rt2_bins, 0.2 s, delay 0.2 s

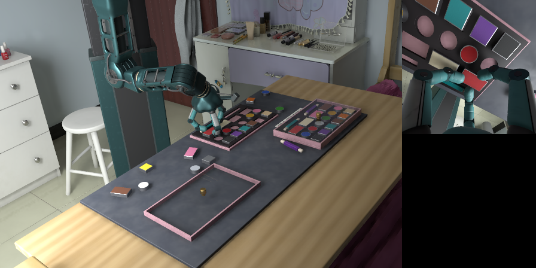R 203 229 27, -6 9 -99, 58 -81 -11, 29, tips 0 -18 133, 22 13 137, -21 12 136. Base. Camera 1492 -46 730, -87 16 -47, 23 97 -10

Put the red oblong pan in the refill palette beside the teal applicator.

0 128 128 127 128 128 128 199 128 122 130 135 132 131 120 133 131 128 128 128
